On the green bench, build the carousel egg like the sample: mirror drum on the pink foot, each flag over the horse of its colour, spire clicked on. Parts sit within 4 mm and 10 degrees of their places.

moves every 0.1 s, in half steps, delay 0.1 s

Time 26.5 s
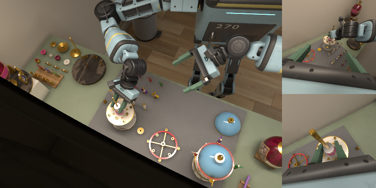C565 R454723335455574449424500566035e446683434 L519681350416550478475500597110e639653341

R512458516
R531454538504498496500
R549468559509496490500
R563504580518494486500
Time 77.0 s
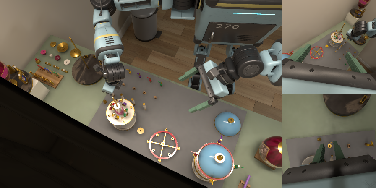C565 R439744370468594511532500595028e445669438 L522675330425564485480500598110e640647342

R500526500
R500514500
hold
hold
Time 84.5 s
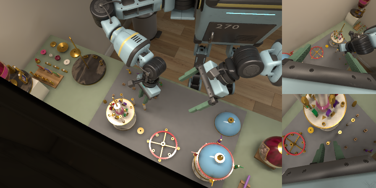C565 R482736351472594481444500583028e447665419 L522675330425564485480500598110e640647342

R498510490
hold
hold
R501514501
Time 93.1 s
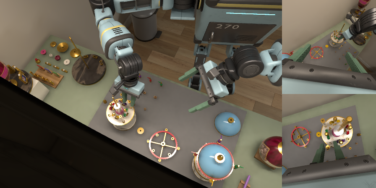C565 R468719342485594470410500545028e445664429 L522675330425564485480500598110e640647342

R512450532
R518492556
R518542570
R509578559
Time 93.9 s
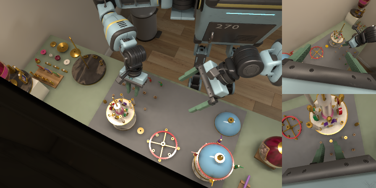C565 R470732357485594469410500544028e445669443 L522675330425564485480500598110e640647342

R488536492
R494520495
hold
hold
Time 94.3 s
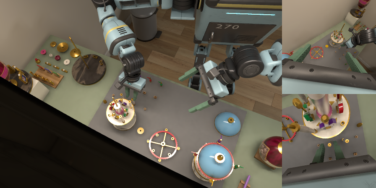C565 R468739356485594469410500544028e445670442 L522675330425564485480500598110e640647342

hold
R499512499
R499526499
R501536499
R501538499
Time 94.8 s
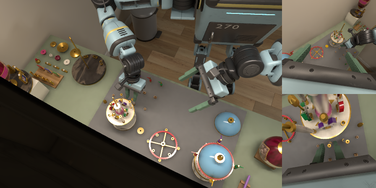C565 R468741356485594469410500544028e445670441 L522675330425564485480500598110e640647342

R500532500
R499524501
R500514500
hold
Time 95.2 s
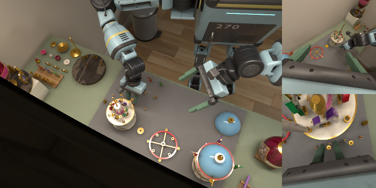C565 R468748356485594469410500544028e445670439 L522675330425564485480500598110e640647342

hold
hold
R500498500500500500480
hold
R500500500
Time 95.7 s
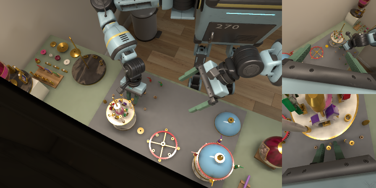C565 R468749356485594469410500544022e445670438 L522675330425564485480500598110e640647342

hold
R500490500
R500470500500500500496
R500444503
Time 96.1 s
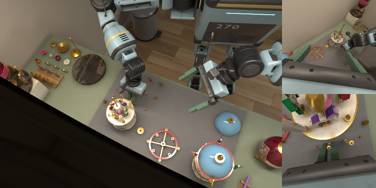C565 R468748356485594469410500544012e445670439 L522675330425564485480500598110e640647342

R498422511
R493402520
R487390526
R475392516
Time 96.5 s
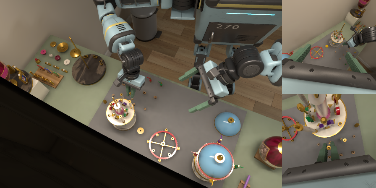C565 R467732358485594469410500544011e445670445 L522675330425564485480500598110e640647342

R454408491
R441440467
R439478448
R450508451
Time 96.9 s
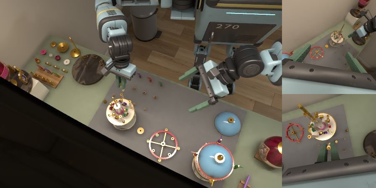C565 R458712357485594469410500544011e445668448 L522675330425564485480500598110e640647342

R470526468
R486526485
R496514496
hold
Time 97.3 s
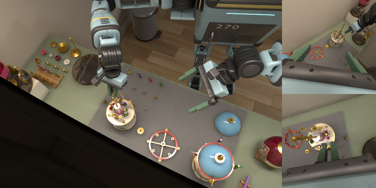C565 R451716349485594469410500544011e445667442 L522675330425564485480500598110e640647342

hold
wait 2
R500504500
R500508500500500503500
R499510499
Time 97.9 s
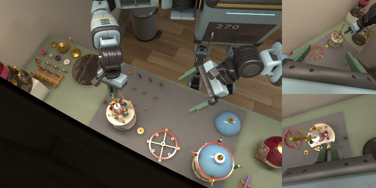C565 R451717349485594469410500544011e445668442 L522675330425564485480500598110e640647342

R500508500
R500510500
R500510500
R500510500
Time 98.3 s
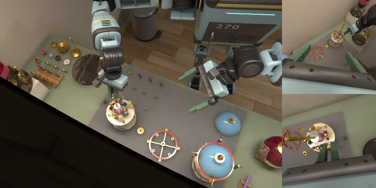C565 R451719349484594469410499544011e445668442 L522675330425564485480500598110e640647342

R500510500
R500510500
R500506500
hold
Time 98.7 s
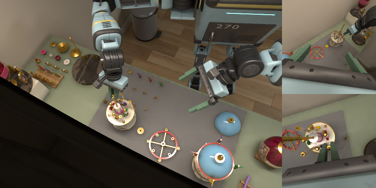C565 R451721349484594469410499544011e445668442 L522675330425564485480500598110e640647342

R500502500
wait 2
R500502500500500500510
R500502500500500500503
hold
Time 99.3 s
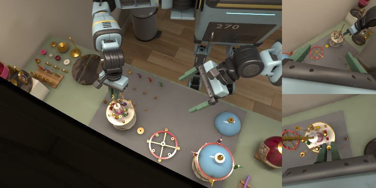C565 R451721349484594469410499544021e445668442 L522675330425564485480500598110e640647342

hold
hold
hold
hold
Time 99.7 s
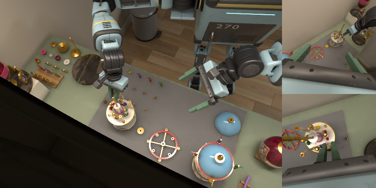C565 R451722349484594469410499544014e445668442 L522675330425564485480500598110e640647342

hold
hold
hold
hold
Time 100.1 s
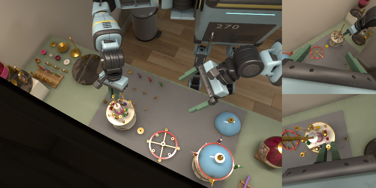C565 R451722349484594469410499544014e445668442 L522675330425564485480500598110e640647342

hold
hold
hold
hold
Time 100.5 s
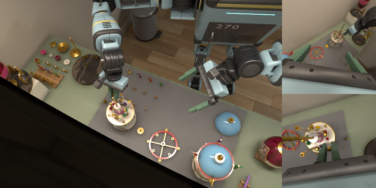C565 R451722349484594469410499544014e445668442 L522675330425564485480500598110e640647342

R500500503495500503500
R500500506490500505500
R502500504492500503500
hold
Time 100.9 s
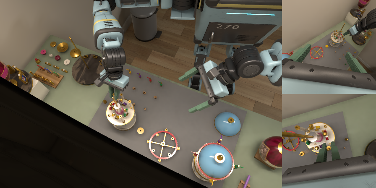C565 R451721350482592465410499544014e445668444 L522675330425564485480500598110e640647342

hold
hold
R500500500500500500494
hold
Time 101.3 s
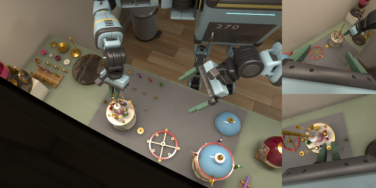C565 R451721349481592464410499544012e445669445 L522675330425564485480500598110e640647342

hold
hold
R500500500501500499496
hold
R500502500504500498500
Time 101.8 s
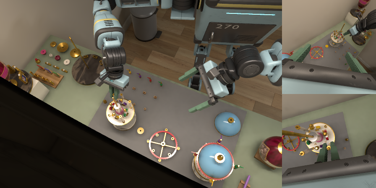C565 R451721349482592465410499544011e445669445 L522675330425564485480500598110e640647342

R498502496508500497500
R498504496510500495500
hold
hold
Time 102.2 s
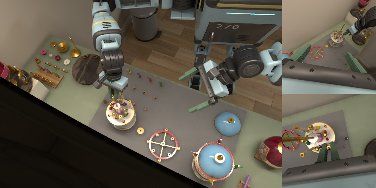C565 R451722349484594469410499544011e445668442 L522675330425564485480500598110e640647342

hold
R500502500500500500510
R500502500500500500503
hold
hold
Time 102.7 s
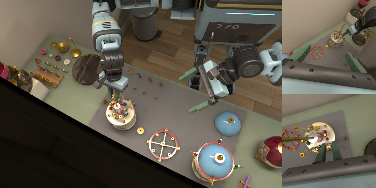C565 R451722349484594469410499544019e445668442 L522675330425564485480500598110e640647342

hold
hold
hold
hold
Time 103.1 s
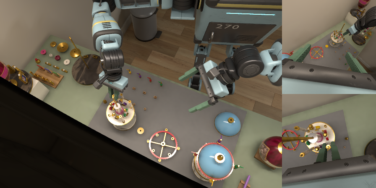C565 R451722349484594469410499544014e445668442 L522675330425564485480500598110e640647342

R500500500500500500494
hold
hold
hold
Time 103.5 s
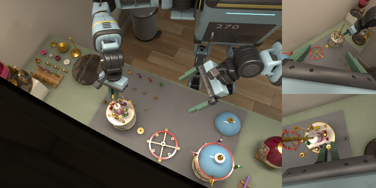C565 R451722349484594469410499544011e445668442 L522675330425564485480500598110e640647342

R500500500500500500496
hold
R499502501497500500500
R500502503495500503500
R502502504493500505500
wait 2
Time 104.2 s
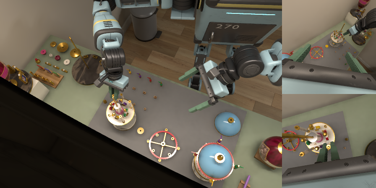C565 R451722349482592465410499544011e445668444 L522675330425564485480500598110e640647342

hold
R500504500500500500510
hold
hold
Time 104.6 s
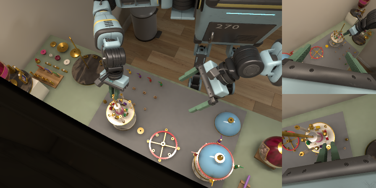C565 R451722349482592465410499544020e445668444 L522675330425564485480500598110e640647342

hold
hold
R500498500500500500493
hold
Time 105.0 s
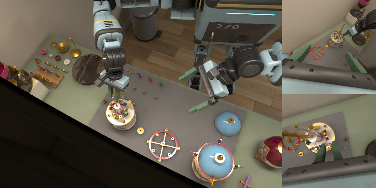C565 R451722349482592465410499544021e445668444 L522675330425564485480500598110e640647342

hold
hold
hold
R500500500500500500494
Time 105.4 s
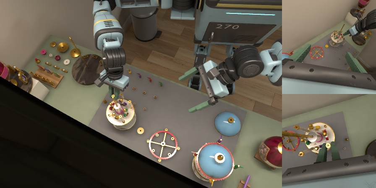C565 R451722349482592465410499544014e445668444 L522675330425564485480500598110e640647342

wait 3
R500500500500500500496
hold
R500502500497500500500
R502502504493500502500
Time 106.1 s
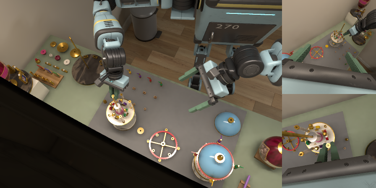C565 R451722349482592465410499544012e445669445 L522675330425564485480500598110e640647342

R502504504492500503500
hold
hold
hold
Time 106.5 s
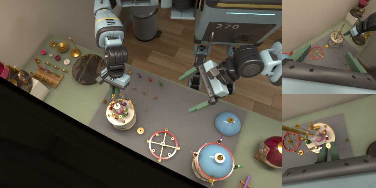C565 R451722350480590461410500544011e445669447 L522675330425564485480500598110e640647342

R500500500500500500500
hold
hold
hold
R499500499500500500510
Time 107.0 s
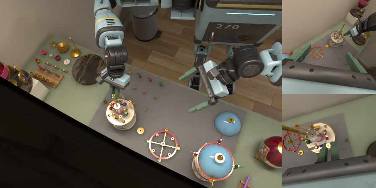C565 R451722350480590461410500544011e445669447 L522675330425564485480500598110e640647342

hold
hold
hold
hold
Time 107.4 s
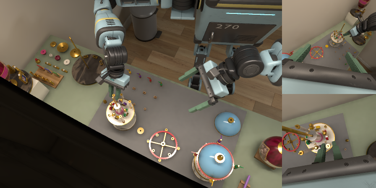C565 R451722350480590461410500544021e445669447 L522675330425564485480500598110e640647342

R500500500500500500493
hold
hold
hold
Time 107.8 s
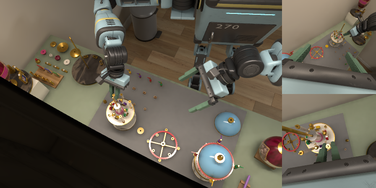C565 R451722350480590461410500544014e445669447 L522675330425564485480500598110e640647342

hold
R500500500500500500514
hold
hold
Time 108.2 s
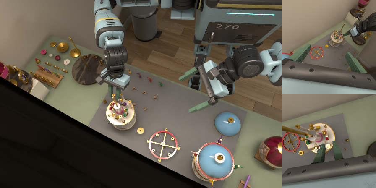C565 R451722350480590461410500544029e445669447 L522675330425564485480500598110e640647342

hold
R501496501
R503480505
R505464510501498499500
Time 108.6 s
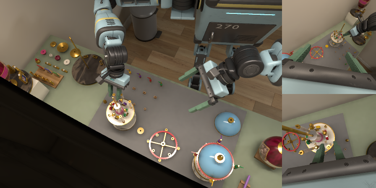C565 R451721350480590461410500544028e445669447 L522675330425564485480500598110e640647342

R507460525503490497500
R511476539505482497500
R510530546508468497500
R507580543508460497500
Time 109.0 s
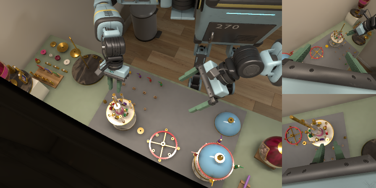C565 R453715356486591461406500535028e446669452 L522675330425564485480500598110e640647342

R505596531510462498500
R504584517508468499500
R503564505506478500500
R501544501504490498500
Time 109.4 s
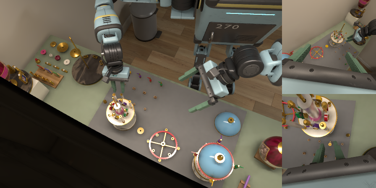C565 R454734362497594465400500509028e447670457 L522675330425564485480500598110e640647342

R501522501501496499500
hold
hold
hold
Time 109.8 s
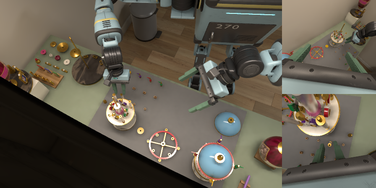C565 R454738362498594466400501506028e446670456 L522675330425564485480500598110e640647342

R500514497
R500528497
R500536500
R500536500
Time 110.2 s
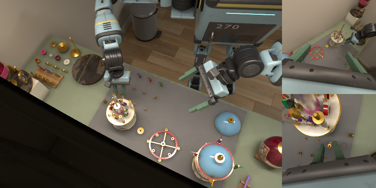C565 R454742362499594466400501506028e446670455 L522675330425564485480500598110e640647342

R500534500
R499524499
R500512500
R500504500
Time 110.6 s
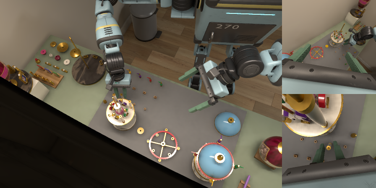C565 R454749362499594466400501506028e446670453 L522675330425564485480500598110e640647342

hold
hold
R500500500500500500480
hold
hold
